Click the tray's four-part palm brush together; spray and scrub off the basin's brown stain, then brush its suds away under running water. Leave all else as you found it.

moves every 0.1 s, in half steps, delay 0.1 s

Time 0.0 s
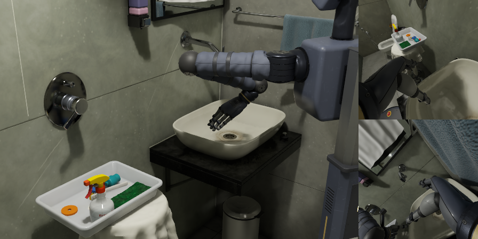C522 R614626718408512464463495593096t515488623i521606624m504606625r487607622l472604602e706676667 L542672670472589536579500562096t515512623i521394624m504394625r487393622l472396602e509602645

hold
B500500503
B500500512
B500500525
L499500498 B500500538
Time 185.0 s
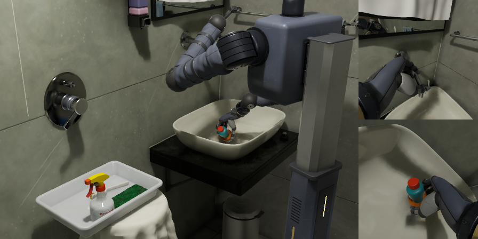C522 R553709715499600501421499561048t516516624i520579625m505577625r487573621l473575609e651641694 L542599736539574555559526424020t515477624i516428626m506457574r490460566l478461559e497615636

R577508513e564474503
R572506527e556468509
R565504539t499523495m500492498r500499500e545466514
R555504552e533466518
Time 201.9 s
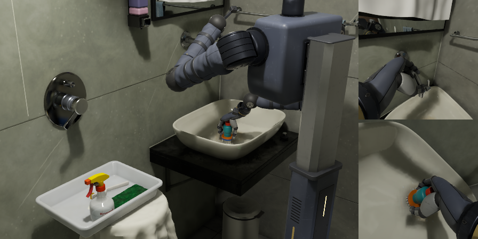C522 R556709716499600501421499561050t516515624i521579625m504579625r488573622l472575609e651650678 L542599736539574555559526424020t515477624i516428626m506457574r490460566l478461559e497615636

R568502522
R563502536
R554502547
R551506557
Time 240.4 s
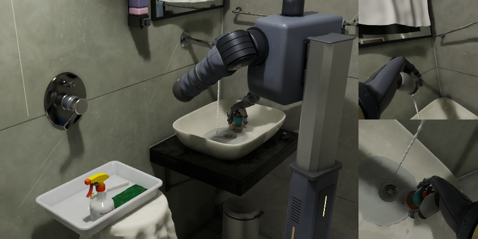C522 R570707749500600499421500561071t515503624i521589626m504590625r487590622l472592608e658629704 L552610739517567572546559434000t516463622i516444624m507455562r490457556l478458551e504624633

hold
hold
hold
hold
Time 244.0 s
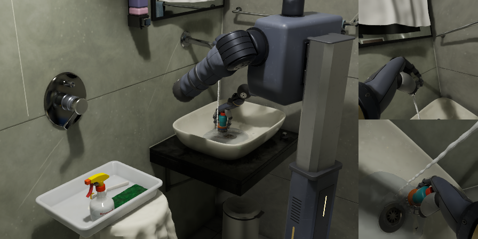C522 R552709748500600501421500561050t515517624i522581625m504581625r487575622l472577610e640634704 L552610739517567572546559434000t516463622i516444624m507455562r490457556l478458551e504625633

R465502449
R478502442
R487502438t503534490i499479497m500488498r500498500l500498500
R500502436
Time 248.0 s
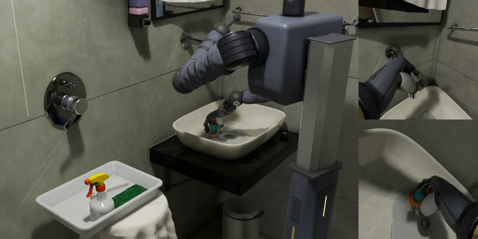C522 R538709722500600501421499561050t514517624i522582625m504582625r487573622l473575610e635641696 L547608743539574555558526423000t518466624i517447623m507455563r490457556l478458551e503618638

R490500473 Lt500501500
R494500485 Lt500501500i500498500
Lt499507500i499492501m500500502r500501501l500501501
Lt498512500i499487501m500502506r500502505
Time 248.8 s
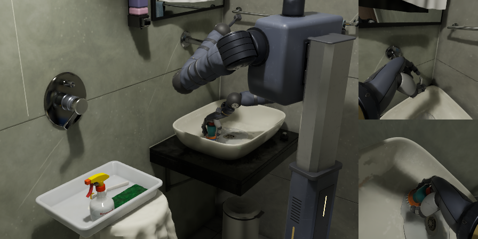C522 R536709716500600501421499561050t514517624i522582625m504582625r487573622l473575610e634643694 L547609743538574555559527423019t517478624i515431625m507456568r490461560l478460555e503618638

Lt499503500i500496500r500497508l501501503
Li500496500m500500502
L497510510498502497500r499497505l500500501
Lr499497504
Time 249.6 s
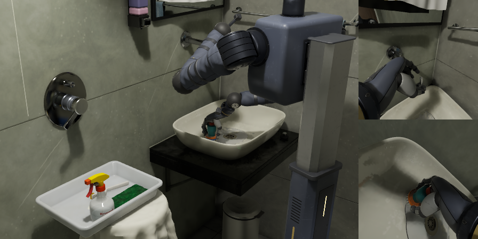C522 R536709717500600501421499561050t514517624i522582625m504582625r487573622l473575610e634643694 L547608742538574555559526424025t515481624i515425625m507456574r490459571l479461560e502618638

L483464470r501502496
L492474479
L495486489r500500498
Lr500500498
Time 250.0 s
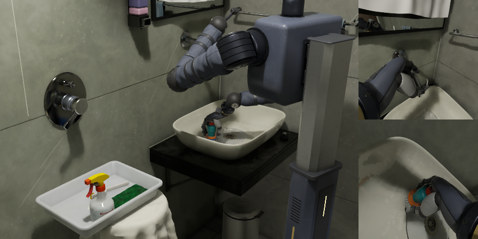C522 R536709717500600501421499561050t514517624i522582625m504582625r487573622l473575610e634643694 L543601737539574555559526423026t515481624i515425625m507456574r490460568l479461560e498616637

hold
hold
hold
hold
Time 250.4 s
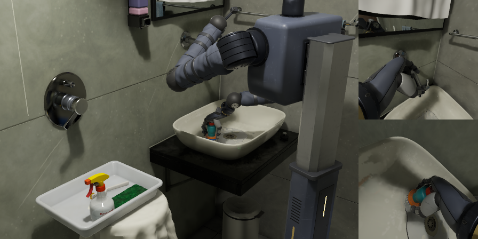C522 R536709717500600501421499561050t514517624i522582625m504582625r487573622l473575610e634643694 L543600736539574554559525423026t515481624i515425625m507456574r490460567l479461560e497615636

hold
hold
hold
hold
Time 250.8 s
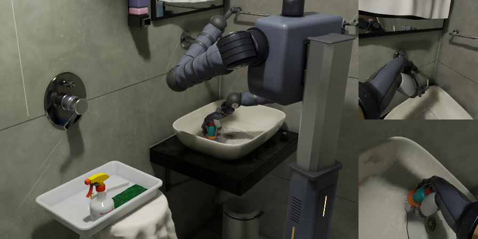C522 R536709717500600501421499561050t514517624i522582625m504582625r487573622l473575610e634643694 L543600736539574554559525423026t515481624i515425625m507456574r490460566l479461560e498615637

Rt502519496i499488499m500493499
Rt500502500i500499500m500499500
Rt500499500i500501500m500501500r500502500l500502500
Rt500498500i500502500m500503500r500503500l500503500
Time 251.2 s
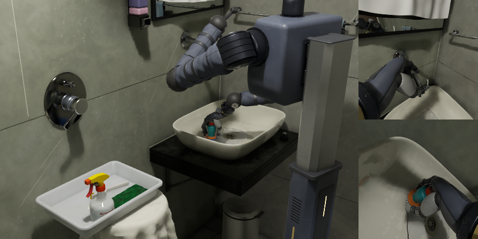C522 R536709717500600501421499561051t514516624i522582626m504582626r487573622l473575610e634643694 L543600736539574554559525423026t515481624i515425625m507456574r490460566l479461560e498615636

Rt500497500i500503500m500504500r500505500l500504500
Rt500494500i500504500m500504500r500508500l500508500
Ri499503500m500501500r500508500l500507500
Rt501497500i499499500m500498500
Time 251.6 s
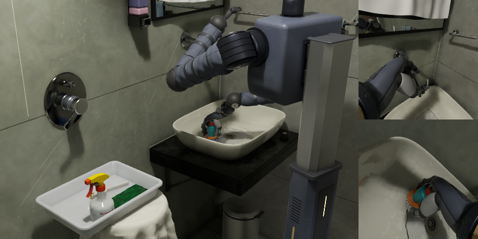C522 R536709717500600501421499561060t514512624i522586626m504586626r487579622l473581610e634643694 L543600736539574554559525423026t515481624i515425625m507456574r490460566l479461560e498615636

Rt501492500i499506500m500505500r500510500l500508498
Rt501488500i500509500m500510500r500513500l500511497
hold
Rt500495500l500505498
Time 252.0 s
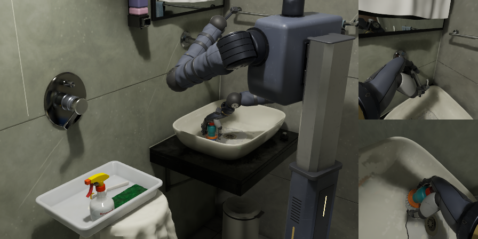C522 R536709717500600501421499561075t515503625i521593626m504591626r487592622l472592608e634643694 L543600736539574554559525423026t515481624i515425625m507456574r490460566l479461560e498615636

hold
hold
hold
hold
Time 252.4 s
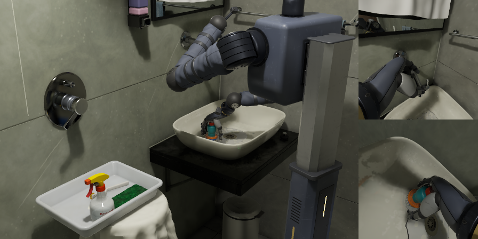C522 R536709717500600501421499561084t515498624i521596626m504596626r487596622l473596607e634643694 L543600736539574554559525423026t515481624i515425625m507456574r490460566l479461560e498615636

hold
hold
hold
hold
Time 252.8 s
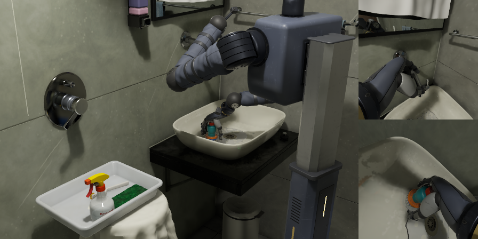C522 R536709717500600501421499561084t515498625i521596626m504596626r487596622l473596607e634643694 L543600736539574554559525423026t515481624i515425625m507456574r490460566l479461560e498615636

R502498503
R506494508
R513486518
R526474533
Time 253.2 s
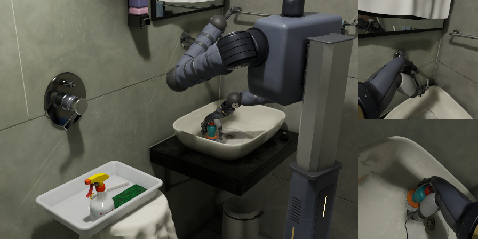C522 R537708718500600501421499561084t515498625i521596626m504596626r487596622l473596607e635642695 L543600736539574554559525423026t515481624i515425625m507456574r490460566l479461560e498615636

R537464545
R545458551502500503500
R552452554506500508500
R564446557509500513500
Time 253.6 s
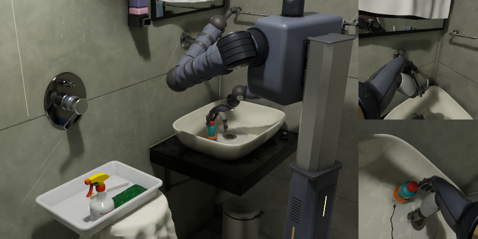C522 R542703725499600501421499561084t515498625i521596626m504596626r487596622l473596607e642638700 L543600736539574554559525423026t515481624i515425625m507456574r490460566l479461560e498615636

R572440559512500516500
R575440559512500516500e589448514
R569444554512500516500
R556452546509500513500
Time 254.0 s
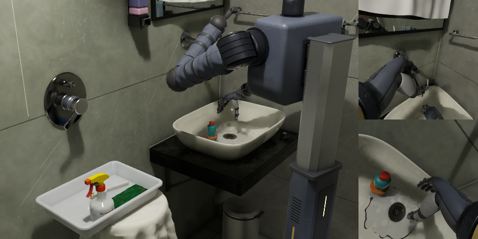C522 R558689740488599509422485560084t515498625i521596626m504596626r487596622l473596607e660629703 L543600736539574554558525423026t515481624i515425625m507456574r490460566l479461560e498615636

R541468532507498510500
R526478523505500506500
R515488511
R506494505501500502500
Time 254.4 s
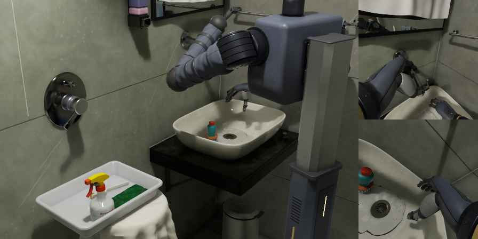C522 R567681747480597515423475559084t515498625i521596626m504596626r487596622l473596607e671622704 L543600736539574554558525423026t515481624i515425625m507456574r490460566l479461560e498615636

hold
hold
hold
hold
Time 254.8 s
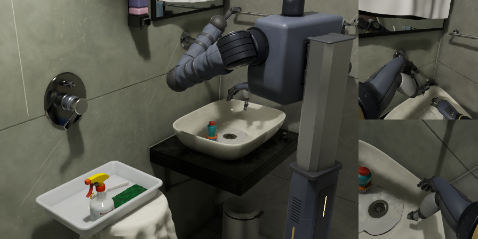C522 R568680748479597516423474559084t515498625i521596626m504596626r487596622l473596607e672621704 L543600736539574554559525423026t515481624i515425625m507456574r490460566l479461560e498615636

L488480484
L477466465
L467496448497498500500
L464540437493498498500
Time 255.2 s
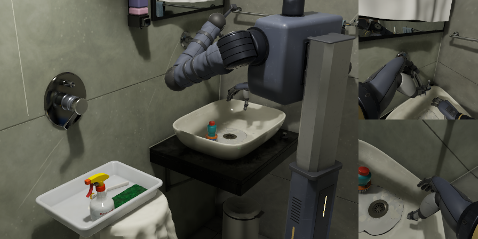C522 R568680749479597515423474559084t515498625i521596626m504596626r487596622l473596607e672621704 L541597733539574554559526423026t515481624i515425625m507456574r490460566l479461560e495614635

L463574433492498496500
L466592433492498496500e471550412
L468600432490496497500e473546406
L469600434490496497500e479542404
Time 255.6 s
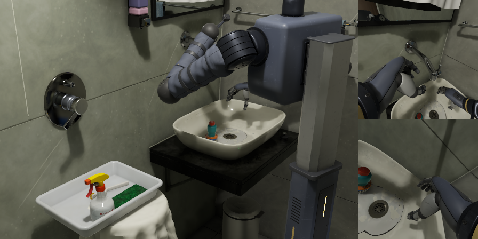C522 R568680748479597516423474559084t515498625i521596626m504596626r487596622l473596607e672622704 L533610719540576551561520423026t515481624i515425625m507456574r490460566l479461560e489624620

L472600441490498497500e488538405
L476604450490498497500t500502500i500498500e496532414
L483608470490496497500e508530433
L492614489490496497500t500504500i500496500e516530454
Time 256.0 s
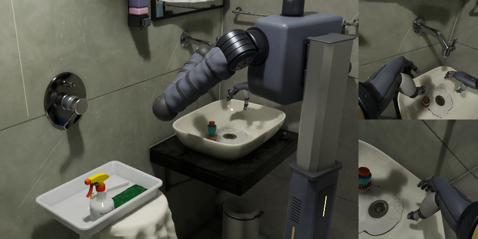C522 R568680748479597516423474559084t515498625i521596626m504596626r487596622l473596607e672621704 L527632706540578547563514423026t515482624i515424625m507456574r490460566l479461560e486632600

L498620507490496497500e524530475
L503622518489496495500t500504500i500496500e533530491
L506622522489496495500t500503500i500497500e537528503
L505620521490496497500t500504500i500497500e539526509
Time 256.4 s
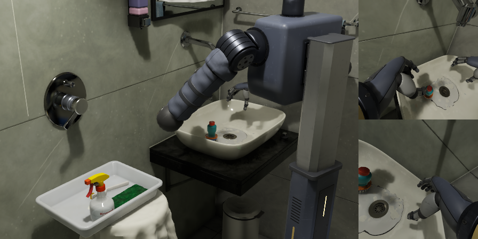C522 R568680748479597516423474559084t515498625i521596626m504596626r487596622l473596607e672622704 L527658706542580542565506425032t515486624i515420625m507456574r490460566l479461560e492638593

L507608520493496498500e538524512
L511592519496498498500e537522513
L512570513497498500500e531518512
L510548510
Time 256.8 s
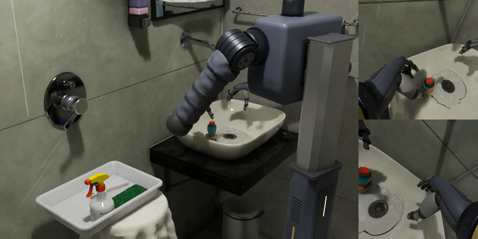C522 R568680748479597516423474559084t515498625i521596626m504596626r487596622l473596607e672622704 L528682710543582539567500426037t515489624i515417625m507456574r490460566l479461560e500643596

L508528507
L505516504
L501508502
hold
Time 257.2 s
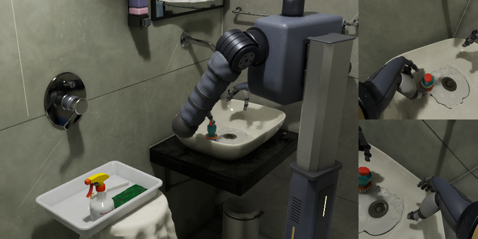C522 R568680748479597516423474559084t515498625i521596626m504596626r487596622l473596607e672622704 L530689712542582539567500426038t515489624i515417625m507456574r490460566l479461560e503645597

hold
hold
hold
L506510505
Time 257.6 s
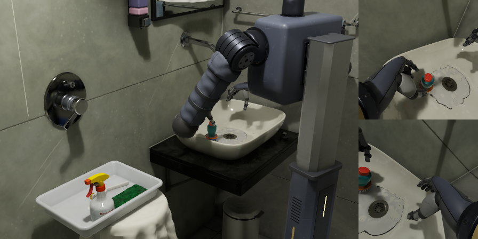C522 R568680748479597516423474559084t515498625i521596626m504596626r487596622l473596607e672622704 L530690712542582539567500426038t515489624i515417625m507456574r490460566l479461560e504646597

L514524512t500498500i500501500
L519532516
L519534516t500495500i500504500
L516528515t500495500i500505500
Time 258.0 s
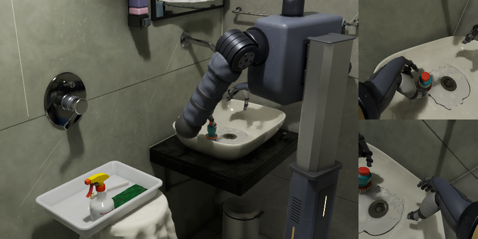C522 R568680748479597516423474559084t515498625i521596626m504596626r487596622l473596607e672622704 L532694714542582539567500426036t515488624i515418625m507456574r490460566l479461560e507647600

L513522511i500505500
L506512505t500496500i500504500r500500499l500500499
Lt500499500i500501500l501500500
Lt500498500i500504500l501500500
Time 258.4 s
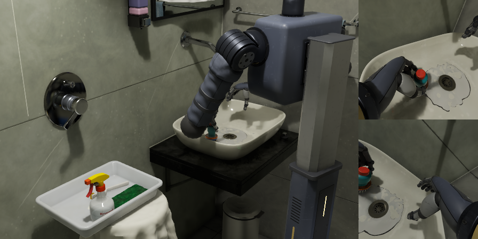C522 R568680748479597516423474559084t515498625i521596626m504596626r487596622l473596607e672622704 L535699717542582539567500426028t515483624i515424625m507456574r490460566l479461559e511648602

Ll500500501
Lt500496500i500505500
Lt500498500i500502500
Lt500494499i501506499m500500499r500499499l500500499
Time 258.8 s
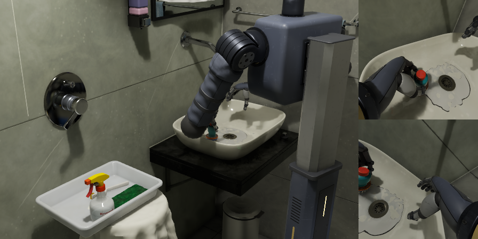C522 R568680748479597516423474559084t515498625i521596626m504596626r487596622l473596607e672622704 L535699717542582539567500426026t515482624i515426626m507456574r490460566l479461560e511648602

Lt500490499i501510498m500500497r500500497l501500497
Lt500489499i501511498
Lt501488498i501512498m500500497r500500497l501500497
Lm500500497r500500497
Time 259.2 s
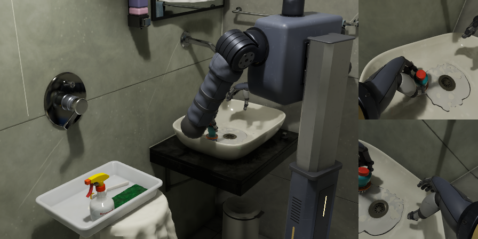C522 R568680748479597516423474559084t515498625i521596626m504596626r487596622l473596607e672622704 L535699717542582539567500426024t515481624i515427625m507456571r491460563l479461558e511648602

Lm500500497l500500498
Lm500500497r500500497l500500498
L500498500
L500486500m500500497r499499497l500499498
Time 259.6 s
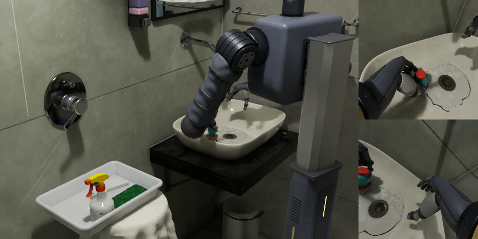C522 R568680748479597516423474559084t515498625i521596626m504596626r487596622l473596607e672622704 L535699717542582539567500426024t515480624i515427625m507456568r491460560l479461555e511648602

L500474500
L500468500m500500497l500499498e484492502
L500472500
L500480500m500499498r500499499l500499499
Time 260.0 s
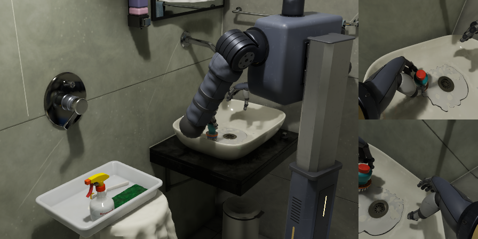C522 R568680748479597516423474559084t515498625i521596626m504596626r487596622l473596607e672622704 L535696717542582539568500426024t515480624i515427625m507456565r490460557l479460553e509647602

L500488500
hold
L500496500r500498499l500499499
hold
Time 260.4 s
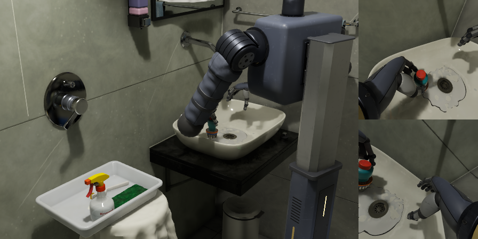C522 R568680748479597516423474559084t515498625i521596626m504596626r487596622l473596607e672622704 L535692717542582539567500426024t515480624i515427625m507455562r490459556l478459552e508647602

hold
hold
hold
L490476490500498500500
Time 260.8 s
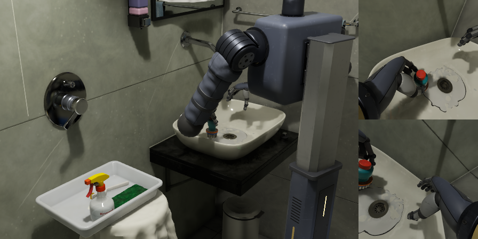C522 R568680748479597516423474559084t515498625i521596626m504596626r487596622l473596607e672622704 L535692717542582539567500426024t515480624i515427625m507455562r490457556l478458551e508646602

L479446481502494499500
L467418472502490499500
L460404465502488499500e459484471
L452404458502486499500
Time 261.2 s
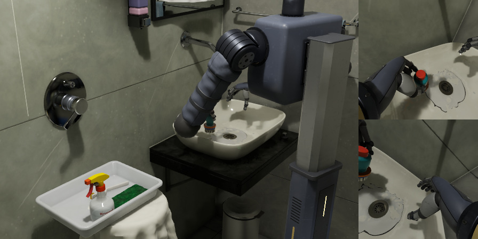C522 R568680749479597515423474559084t515498625i521596626m504596626r487596622l473596607e672622704 L532684714541582540570500428024t515480624i515427625m507455562r490457556l478458551e505646598

L446416450502484499500
L436440440499480498500
L428460431499476498500e468486436
L421478422500472500500e471484422
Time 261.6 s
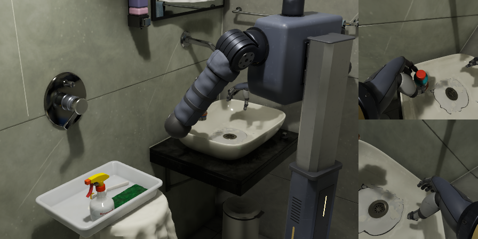C522 R568680749479597516423474559084t515498625i521596626m504596626r487596622l473596607e672621704 L519664703536581546579500439024t515480624i515427625m507455562r490457556l478458551e497642589

L416492415500472500500e476482413
L413498415500472500500e480478411
L413500415500470500500e481472413
L415502414500470500500e485468415
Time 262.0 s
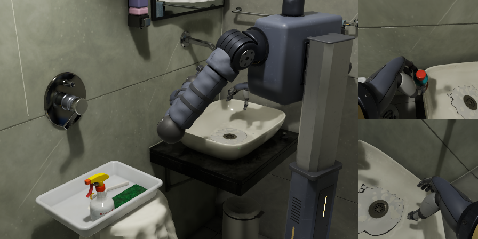C522 R568680748479597516423474559084t515498625i521596626m504596626r487596622l473596607e672622704 L501661685526581553590500456024t515480624i515427625m507455562r490457556l478458551e491638571

L416506415500468500500e490464418
L418510414500468500500
L419514413500468500500
L419518413498466501500
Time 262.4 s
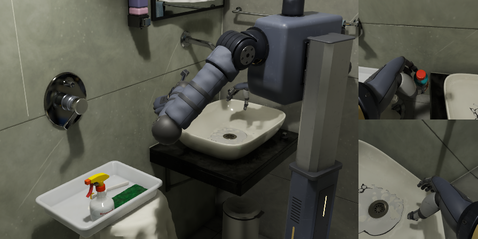C522 R568680748479597516423474559084t515498625i521596626m504596626r487596622l473596607e672621704 L485662669515581557597500476024t515480624i515427625m507455562r490457556l478458551e489630553

L420520414498464501500e500462443
L420524414500464500500e500460448
L420524414500464500500e503464453
L420524414498464501500e505468459
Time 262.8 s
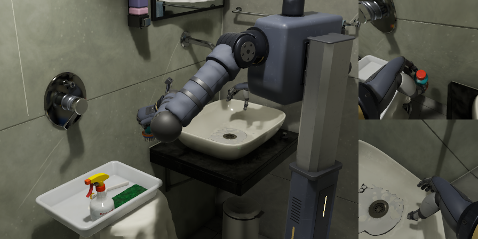C522 R568680748479597516423474559084t515498625i521596626m504596626r487596622l473596607e672622704 L464666647498581559600500504024t515480624i515427625m507455562r490457556l478458551e489622539

L419524413498464501500e505470466
L420524414500464500500e506474471
L420522414500464500500e507480475
L420522414498464501500e507486482
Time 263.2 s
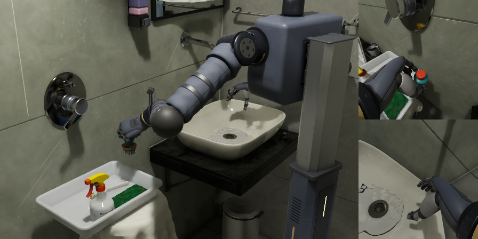C522 R568680748479597516423474559084t515498625i521596626m504596626r487596622l473596607e672621704 L447672628482581556595500530024t515480624i515427625m507455562r490457556l478458551e490615531

L424526417498464501500e508494487
L433532428500468500500
L443542442500472500500
L456554460498478501500
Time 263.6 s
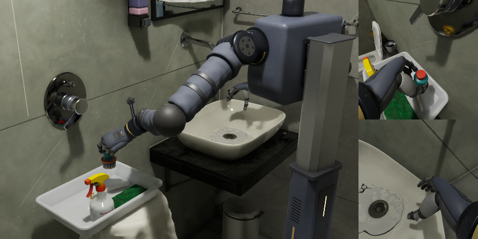C522 R568680748479597516423474559084t515498625i521596626m504596626r487596622l473596607e672622704 L430678610469581550585500553024t515480624i515427625m507455562r490457556l478458551e492613528

L468562476498482501500e514546527
L479558485500486500500e510540527
L485546489500490500500
L490530493500494500500
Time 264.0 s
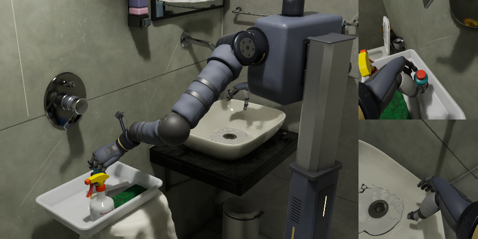C522 R568680748479597516423474559084t515498625i521596626m504596626r487596622l473596607e672621704 L422690604462581545576500565024t515480624i515427625m507455562r490457556l478458551e495622533

L495518496500496500500
L496508498
hold
hold
